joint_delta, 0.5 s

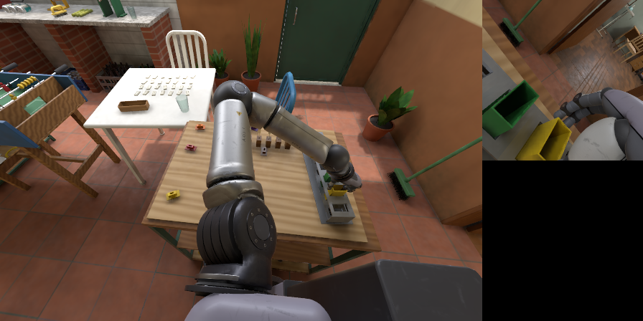R joints 135 72 -112 122 112 -33 -35, -252 -409 880, 1 -1 -100, -100 -6 -1, 49, tips 12 7 105, 20 69 105, 5 69 105, -8 36 46. Torso joints 753. Base. Head -85 52. Camera 55 -78 1419, 5 -61 -79, -100 -9 0

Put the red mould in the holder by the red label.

R420302579514161540878508t501496500i500505500m500505500r500498508 B500500500
